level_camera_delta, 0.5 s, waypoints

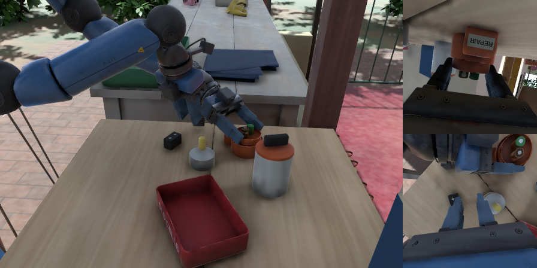R -24 357 694, 18 95 25, 81 0 -59, 29. L 115 404 700, 64 39 -66, 72 0 69, 65. Base. Camera 457, 0 51 86, 100 -1 0

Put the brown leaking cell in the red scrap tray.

R611479493491517508500 L499510500502500502490 B500500500
